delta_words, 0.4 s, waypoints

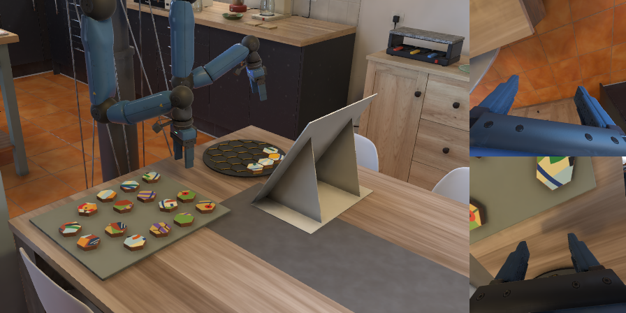R -154 758 1540, 1 100 0, -55 0 84, 66. L 125 704 2102, 21 97 6, -29 0 96, 94. Base. Camera 1568, 1 43 90, 100 -3 0

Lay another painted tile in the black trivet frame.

R left 126 down 5 near 76 cw 18 tipleft 1 L right 0 B500500500
